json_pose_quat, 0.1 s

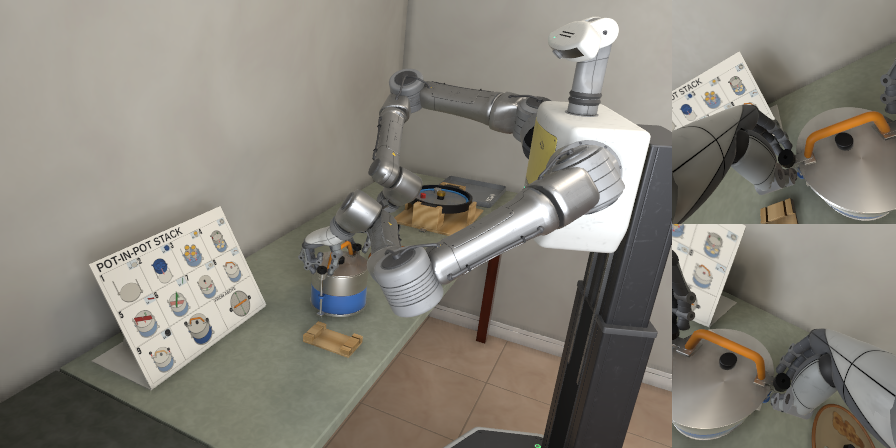R 539 -170 146, 8 11 -99, 85 -52 1, 29, tips 15 27 134, 25 73 135, 6 71 134, -11 44 67. L 616 -8 147, -4 -14 -99, -97 26 1, 28, tips 15 -28 134, 26 -72 135, 7 -74 135, -11 -44 67. Base. Camera 439 1290 822, 10 -92 -39, -99 -13 4
{"right": {"position": [0.539, -0.170, 0.146], "rotation": [0.027, -0.871, -0.487, -0.061], "gripper": 0.029, "thumb": [0.015, 0.027, 0.134], "index": [0.025, 0.073, 0.135], "middle": [0.006, 0.071, 0.134], "ring": [-0.011, 0.044, 0.067]}, "left": {"position": [0.616, -0.008, 0.147], "rotation": [0.059, 0.608, -0.791, 0.042], "gripper": 0.028, "thumb": [0.015, -0.028, 0.134], "index": [0.026, -0.072, 0.135], "middle": [0.007, -0.074, 0.135], "ring": [-0.011, -0.044, 0.067]}, "base": [0.000, 0.000, 0.000]}

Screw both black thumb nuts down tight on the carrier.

{"right": {"position": [0.539, -0.171, 0.146], "rotation": [0.044, -0.745, -0.664, -0.055], "gripper": 0.028, "index": [0.026, 0.074, 0.135]}, "left": {"position": [0.617, -0.011, 0.146], "rotation": [0.044, 0.784, -0.617, 0.058], "gripper": 0.029, "thumb": [0.015, -0.027, 0.134], "ring": [-0.011, -0.044, 0.070]}}
